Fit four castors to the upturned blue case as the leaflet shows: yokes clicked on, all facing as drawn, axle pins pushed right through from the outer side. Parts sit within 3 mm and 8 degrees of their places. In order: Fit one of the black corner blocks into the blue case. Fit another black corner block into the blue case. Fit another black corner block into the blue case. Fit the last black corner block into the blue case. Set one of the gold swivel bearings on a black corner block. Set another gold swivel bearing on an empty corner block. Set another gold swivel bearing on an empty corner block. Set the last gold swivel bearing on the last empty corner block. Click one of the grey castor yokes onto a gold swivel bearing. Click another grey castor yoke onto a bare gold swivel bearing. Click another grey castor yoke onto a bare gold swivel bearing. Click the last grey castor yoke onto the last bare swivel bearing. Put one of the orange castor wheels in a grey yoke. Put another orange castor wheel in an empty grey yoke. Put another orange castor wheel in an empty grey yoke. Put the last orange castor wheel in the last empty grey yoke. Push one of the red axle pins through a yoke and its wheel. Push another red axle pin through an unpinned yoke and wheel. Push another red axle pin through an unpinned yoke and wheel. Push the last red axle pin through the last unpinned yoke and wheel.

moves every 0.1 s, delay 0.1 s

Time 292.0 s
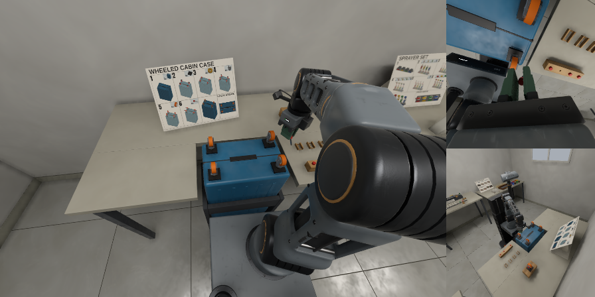C552 R557606349503600497578499562013e540536270 E495552

R446501503488482489500
R446501504488482488500
R446501505490483487500
R447501505491483487500
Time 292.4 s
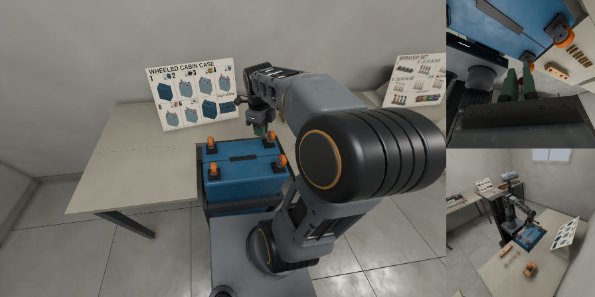C552 R533606351524596483559499581013e537538280 E495552

R448501504491483486500
R448501505492483485500
R447500506494483485500
R447500506495483485500
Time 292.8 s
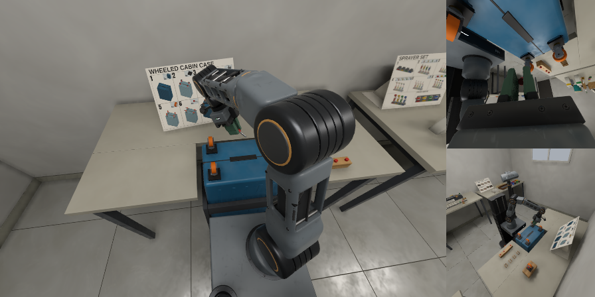C552 R510606354549585481537500593013e525542292 E495552

R448502507496483484500
R449504507497483484500
R450511507498484484500
R453519507499485485500
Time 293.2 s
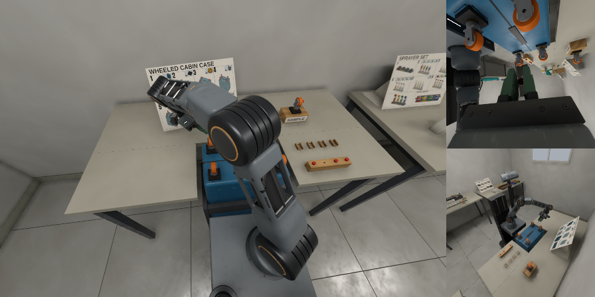C552 R487606357572569492512500599013e507552301 E495552

R460531507500487487500
R468540505500489490500
R479544503500492493500
R488544502500496496500
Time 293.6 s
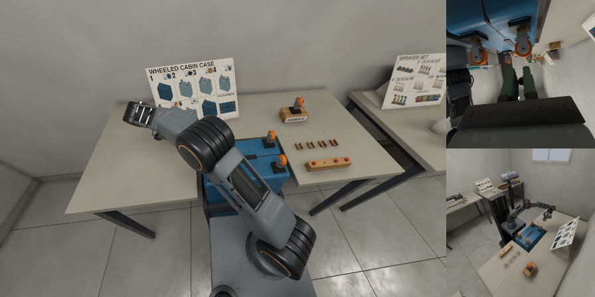C552 R468620360585552508491500600013e488571306 E495552

R496534502500498499500
R499521501
R500509500
R500503500
